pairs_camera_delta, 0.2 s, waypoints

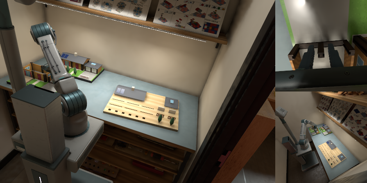R -617 -81 1406, -15 82 56, -95 -28 15, 29. Base. Camera 854, 15 -82 -55

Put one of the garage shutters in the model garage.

position x=+1 y=-8 z=-5 | base forward=+0 left=+0 turn_left=+0.0
